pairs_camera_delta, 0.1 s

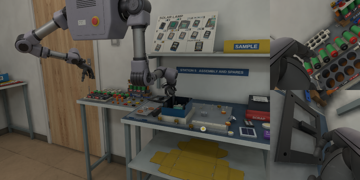R 267 59 1456, 39 87 29, -28 -18 94, 23, tips 16 20 108, 23 72 110, 5 43 74, -11 40 66, -27 38 59. L -364 -87 1574, 3 97 23, -48 22 -85, 96, tips 15 12 123, 26 -105 124, 5 -106 125, -16 -106 122, -40 -102 103. Base. Camera 451, -3 -97 -23

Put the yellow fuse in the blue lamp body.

R: position x=+12 y=+0 z=-7 rotation rx=+2.1 ry=+9.5 rz=-1.4 thumb thumb_x=+0 thumb_y=+0 thumb_z=+0 index index_x=+0 index_y=+1 index_z=+0 middle middle_x=+0 middle_y=+0 middle_z=+0 ring ring_x=+0 ring_y=+1 ring_z=-1 little little_x=+0 little_y=+0 little_z=+0 | L: position x=+0 y=+0 z=+0 thumb thumb_x=+0 thumb_y=+0 thumb_z=+0 | base forward=+0 left=+0 turn_left=+0.0
